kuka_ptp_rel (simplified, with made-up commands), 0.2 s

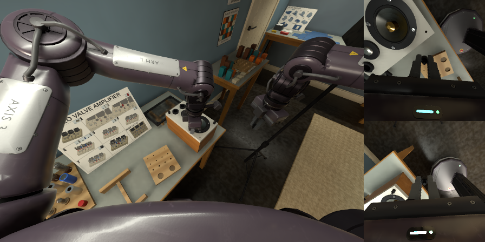R joints 136 60 -133 113 -80 19 30, 433 -314 1091, 0 0 -100, -96 -29 0, 13. L joints 113 1 -113 91 -67 23 92, 444 -48 1042, -1 1 -100, -100 -4 1, 13. Torso joints 804. Base. Head 0 52. Camera 131 -2 1508, 61 0 -79, 0 -100 0

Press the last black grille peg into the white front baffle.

R: PTP_REL {A1 -0.19, A2 -0.13, A3 0.01, A4 0.06, A5 0.18, A6 -0.11, A7 0.21}
R: GRIP(0.0)
L: PTP_REL {A1 -2.31, A2 -5.83, A3 -0.93, A4 -5.67, A5 1.48, A6 -0.33, A7 -0.95}
L: GRIP(0.0)
SET_torso({t1 1.3})
